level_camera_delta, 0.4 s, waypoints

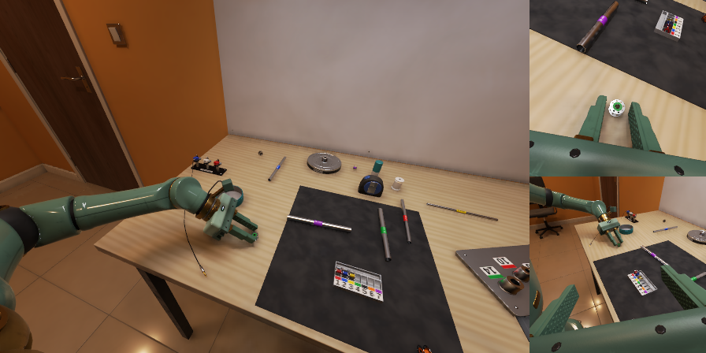R 285 254 51, -67 35 65, 63 -19 75, 110. L -36 453 363, 79 61 -8, -10 0 -100, 31. Base. Camera 471, 0 59 81, 100 0 0

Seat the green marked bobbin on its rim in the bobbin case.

R500500500 L500506500500500500485 B500500500
